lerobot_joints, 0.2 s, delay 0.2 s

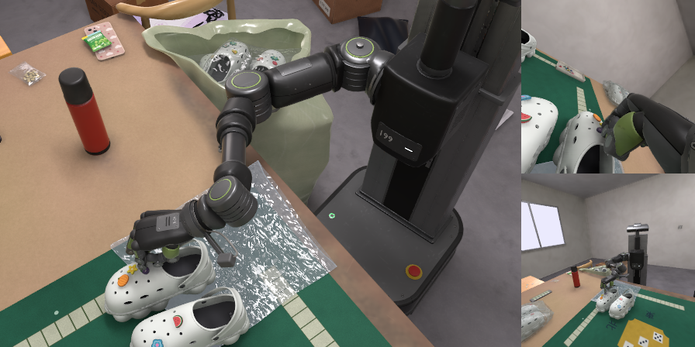R joints 85 34 106 77 26 89 -96, 672 -188 110, 33 -16 -93, 64 -69 34, 0, tips 23 45 77, 21 52 110, 6 50 71, -12 46 64, -27 44 58. Torso joints 479. Camera 878 260 982, -46 -39 -80, -65 76 1
{"j1.pos": 84.9, "j2.pos": 34.2, "j3.pos": 105.7, "j4.pos": 77.3, "j5.pos": 26.3, "j6.pos": 89.0, "j7.pos": -95.7, "grip.pos": 0, "thumb_x.pos": 23.2, "thumb_y.pos": 45.2, "thumb_z.pos": 77.0, "index_x.pos": 20.8, "index_y.pos": 52.5, "index_z.pos": 109.7, "middle_x.pos": 6.2, "middle_y.pos": 49.7, "middle_z.pos": 70.7, "ring_x.pos": -12.3, "ring_y.pos": 45.8, "ring_z.pos": 63.9, "little_x.pos": -26.6, "little_y.pos": 43.7, "little_z.pos": 57.9, "t1.pos": 479.2}

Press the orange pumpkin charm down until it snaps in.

{"j1.pos": 84.4, "j2.pos": 34.4, "j3.pos": 105.3, "j4.pos": 77.6, "j5.pos": 25.8, "j6.pos": 88.8, "j7.pos": -94.7, "grip.pos": 0, "thumb_x.pos": 23.4, "thumb_y.pos": 45.9, "thumb_z.pos": 75.9, "index_x.pos": 20.9, "index_y.pos": 53.8, "index_z.pos": 110.0, "middle_x.pos": 6.2, "middle_y.pos": 49.7, "middle_z.pos": 70.6, "ring_x.pos": -12.4, "ring_y.pos": 45.8, "ring_z.pos": 63.7, "little_x.pos": -27.1, "little_y.pos": 43.8, "little_z.pos": 58.6, "t1.pos": 479.1}
